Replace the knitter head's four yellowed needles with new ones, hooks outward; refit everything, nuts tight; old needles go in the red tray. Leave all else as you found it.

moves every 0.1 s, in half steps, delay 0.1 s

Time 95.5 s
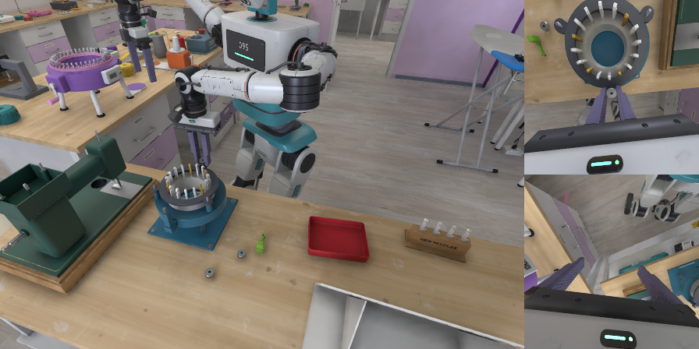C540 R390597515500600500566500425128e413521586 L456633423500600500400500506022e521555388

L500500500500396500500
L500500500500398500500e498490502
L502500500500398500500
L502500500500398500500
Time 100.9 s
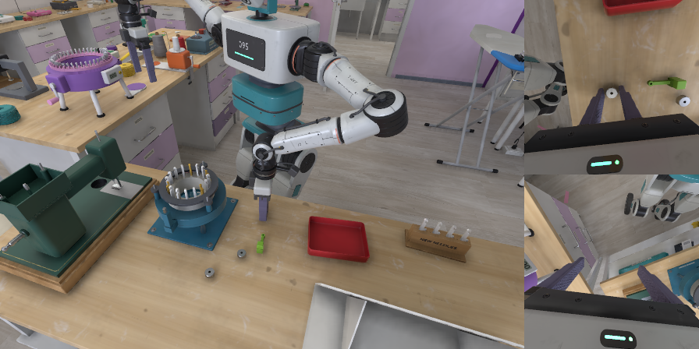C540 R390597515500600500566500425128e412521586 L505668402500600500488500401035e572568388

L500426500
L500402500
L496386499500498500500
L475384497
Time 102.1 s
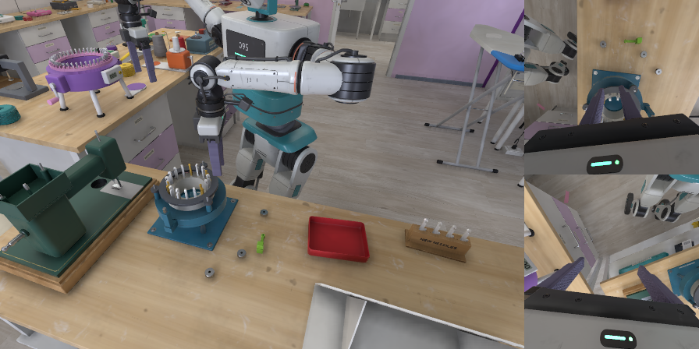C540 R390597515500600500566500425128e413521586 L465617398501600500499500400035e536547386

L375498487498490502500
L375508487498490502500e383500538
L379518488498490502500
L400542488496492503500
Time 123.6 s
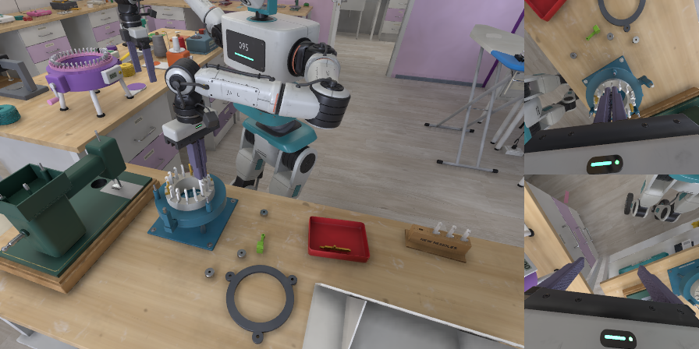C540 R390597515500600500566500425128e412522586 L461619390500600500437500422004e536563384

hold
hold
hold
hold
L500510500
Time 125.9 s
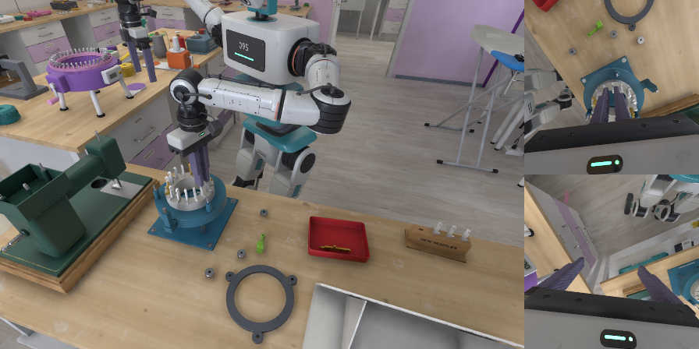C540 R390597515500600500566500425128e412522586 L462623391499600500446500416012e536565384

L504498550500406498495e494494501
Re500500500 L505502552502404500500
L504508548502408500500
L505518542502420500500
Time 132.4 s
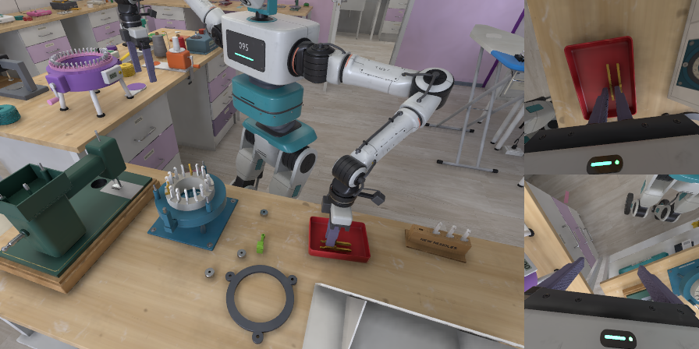C540 R390597515500600500566500425128e413522586 L554667374500600500485500401016e607566414

hold
L500490500e504504509
L500476500e509504514
L500456500e514504520
L508440500500502500500
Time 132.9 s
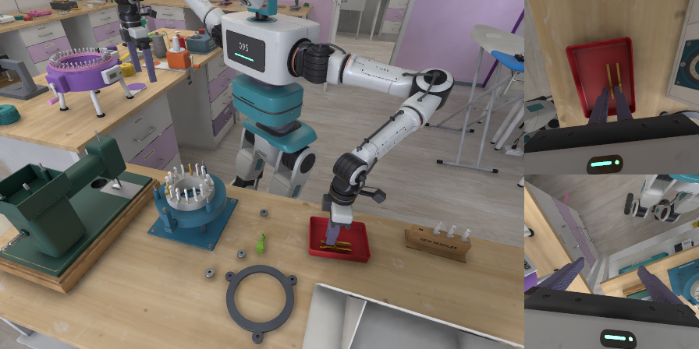C540 R390597515500600500566500425128e412521586 L554663374500600500485500401016e609567416

L541438500500504500500
L578444500500506500500
L600454500500506500500
L610464500500508500500e531498571
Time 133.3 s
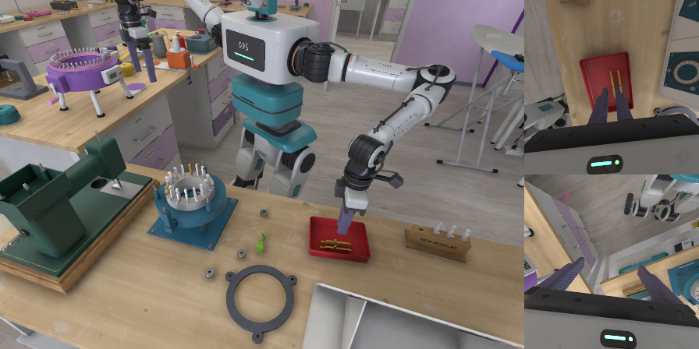C540 R390597515500600500566500425128e412521586 L565650373500600500481500402016e616566429

L612468499502508500500e526500564
L612468499500508500500e520498557
L614468499500508498500e516496550
L612466499500508498500
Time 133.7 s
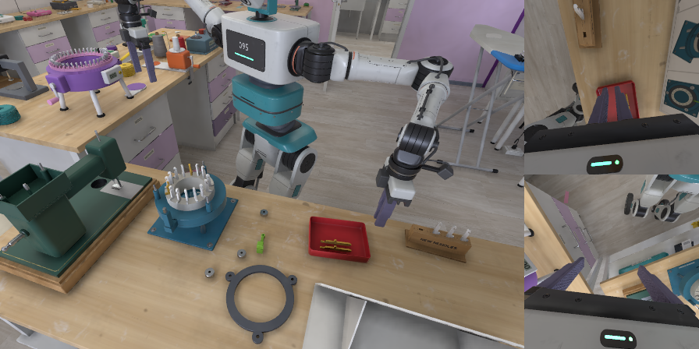C540 R390597515500600500566500425128e412521586 L590642373499600500475500403016e621565443

L612466497500508498500
L612468499500508498500
L610472500500508500500
L604478499500508498500
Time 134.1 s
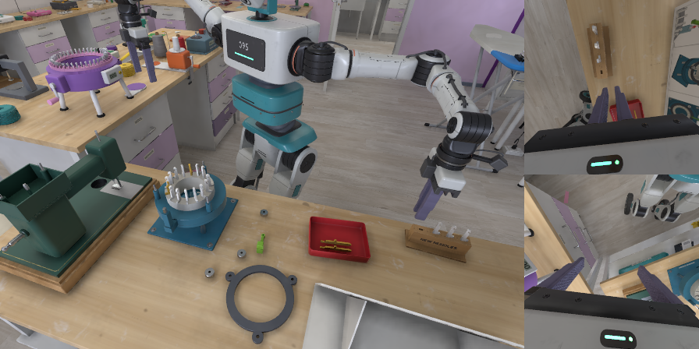C540 R390597515500600500566500425128e412521586 L615635373499600500469500405016e622563448

L575506499
L543532499502502498500
L518536498e501518496
L504528499500502498500
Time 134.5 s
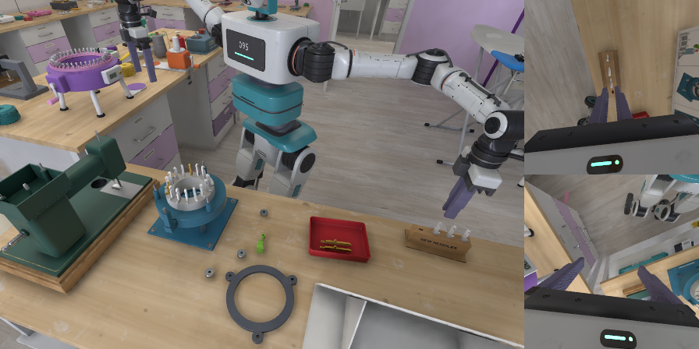C540 R390597515500600500566500425128e412521587 L629637373499600501466500406016e622565447

L500514500
L500504500
hold
hold
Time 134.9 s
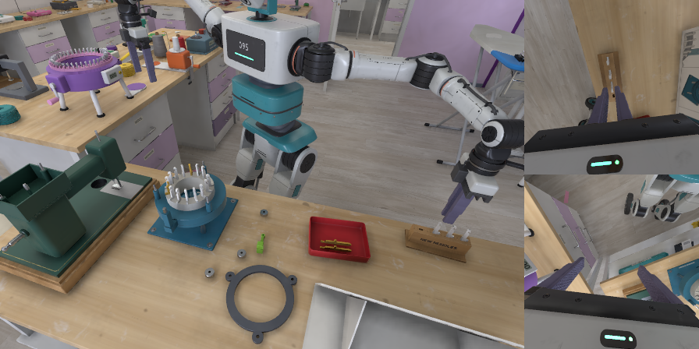C540 R390597515500600500566500425128e412521586 L629640373500600500466500406016e622566447

L500508500
L500520500
L500530500
L500534500
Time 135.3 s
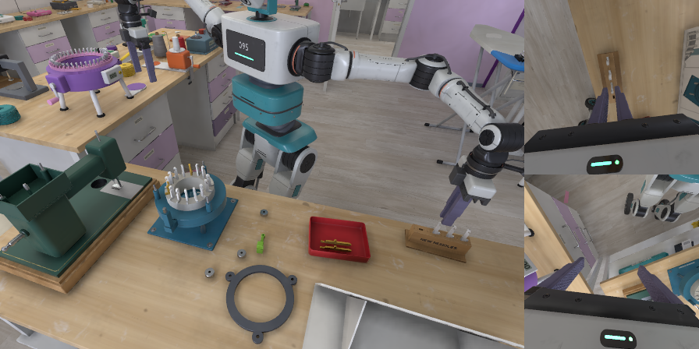C540 R390597515500600500566500425128e412521586 L629644373500600500466500406016e622567447

L500530500
L500522500
L500512500
hold
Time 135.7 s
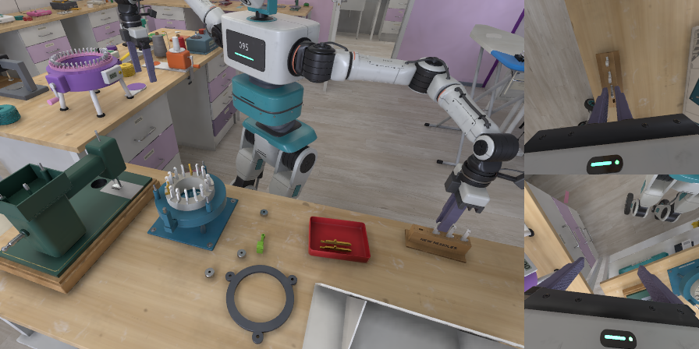C540 R390597515500600500566500425128e412521586 L629649373500600500466500406016e622569446

hold
L500498500500498500484
hold
hold
hold
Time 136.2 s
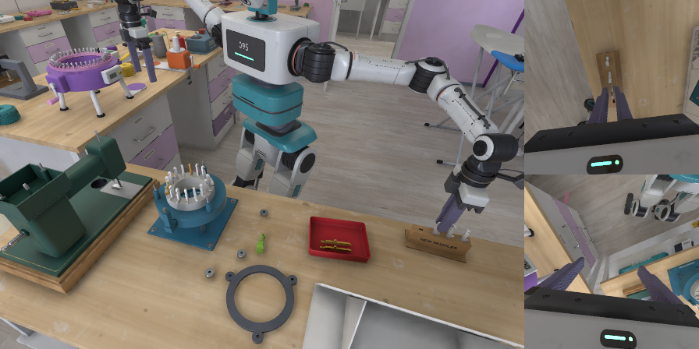C540 R390597515500600500566500425128e412521586 L629649373500600500467500406016e622569446

hold
hold
hold
hold
L500490500
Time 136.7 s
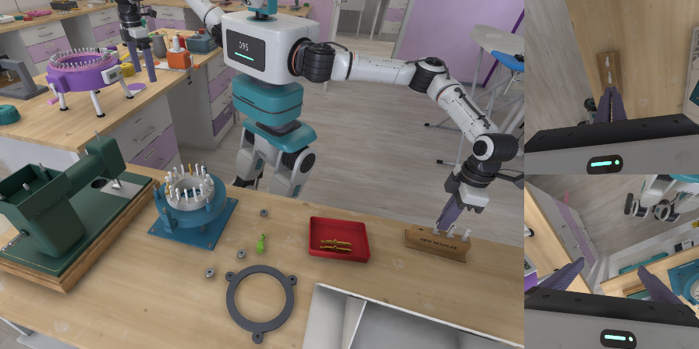C540 R390597515500600500566500425128e412521586 L629649373500600500467500406004e622569446

L500474500
L500450500
L498428498
L489408496
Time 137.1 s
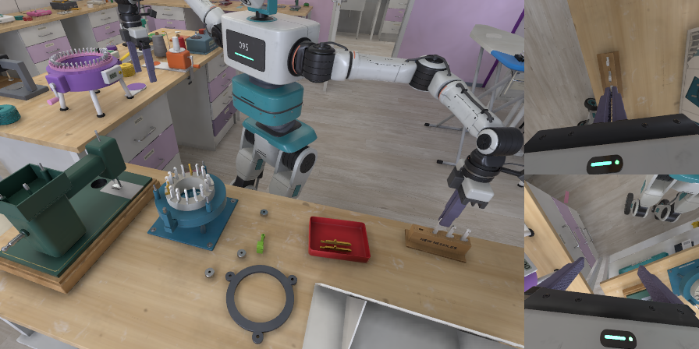C540 R390597515500600500566500425128e412521586 L629641373500600500467500406004e622565447

L475400489500496500500
L443418473500488500500e494482473
L410446459500482502500
L391466455500480502500
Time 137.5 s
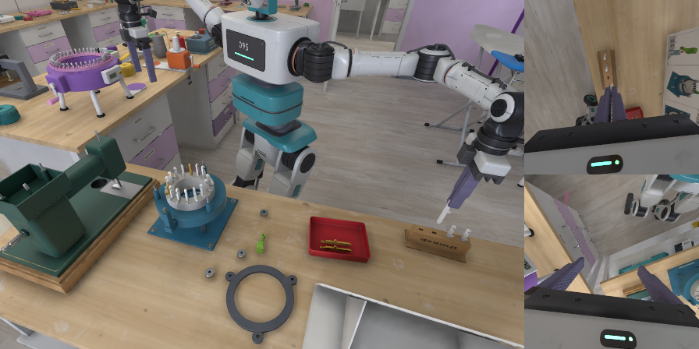C540 R390597515500600500566500425128e412521586 L623623370500600500471500404004e621560445

L384476463502480500500
L380478474500480500500
L379480486500482502500
L379484496500484502500
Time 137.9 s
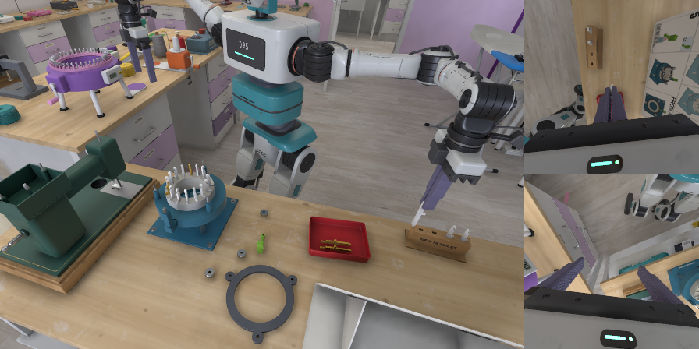C540 R390597515500600500566500425128e412521586 L594616362501600500487500401004e617558431

L378486503500484502500e478506452
L377486509500484502500e475512450
L378486515500486502500
L380486521500486502500
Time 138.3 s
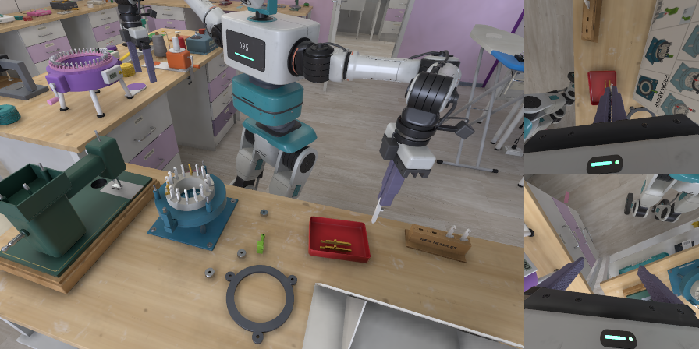C540 R390597515500600500566500425128e413521586 L567613363500600500499500400004e611560420

L379488527500486502500
L382490533500486500500
L383490536502486500500
L384488540502486502500
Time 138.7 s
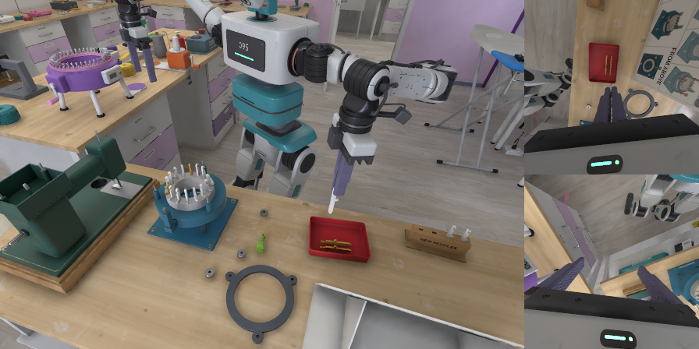C540 R390597515500600500566500425128e412521586 L541610369501600499510499400004e600562406

L385490546500486502500
L388490550500486502500
L388490552500484502500
L389490554500484502500e403508446
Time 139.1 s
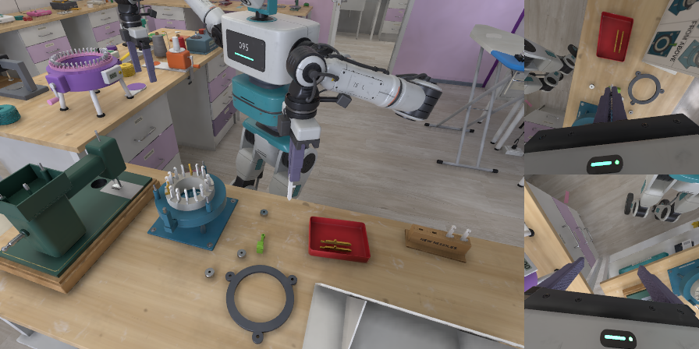C540 R390597515500600500566500425128e412521586 L519608378500600500519499402004e587565395

L391490555500484502500e395498454
L391490557502484502500e392488463
Re500496500 L391490557502484502500e395468475
L391490557500482502500e399450486
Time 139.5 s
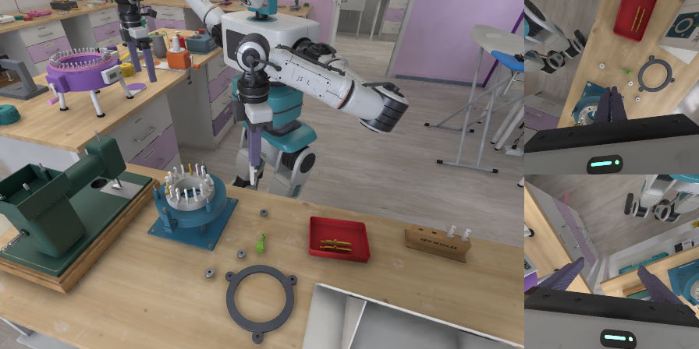C540 R390597515500600500566500425128e412521586 L491605392500600500532500405004e558563384

L394492559500482502500e397460495
L398502558500482502500
L409520552500484502500
L443546530500490502500
